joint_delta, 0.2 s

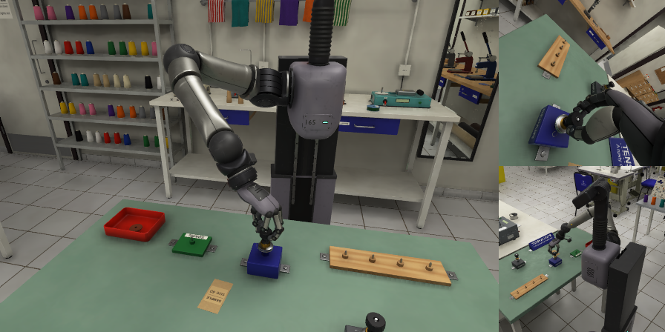R joints 128 53 30 107 130 25 143, 489 -153 98, 0 1 -100, 57 82 0, 22, tips 12 21 105, 21 55 106, 6 57 105, -8 36 47. Torso joints 817. Base. Camera 1029 -160 501, -91 -5 -42, -5 100 0

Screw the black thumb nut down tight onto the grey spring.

R440522577461533579375506t500497500i500503500m500503500r500500500 B500500500
